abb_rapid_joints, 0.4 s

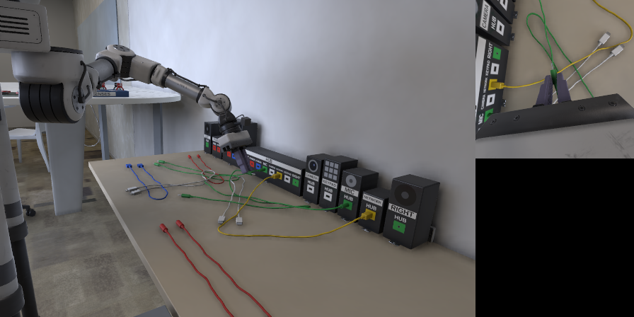R joints -59 108 107 109 -122 -42 37, 747 -38 103, 17 -48 -86, -94 -34 1, 10. Torso joints 621. Base. Camera 211 -796 380, 53 81 -25, 84 -54 4
MoveAbsJ [-59.4,107.8,107.4,109.1,-121.5,-42.3,36.9], vmax, fine, tool0;
g_MoveTo 10.4;
Set_torso [621.4];
Set_base [0.0,0.0,0.0];

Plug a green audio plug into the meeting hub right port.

MoveAbsJ [-48.0,123.9,122.1,113.8,-108.2,-21.0,-11.6], vmax, fine, tool0;
g_MoveTo 0.0;
Set_base [0.1,0.0,0.0];
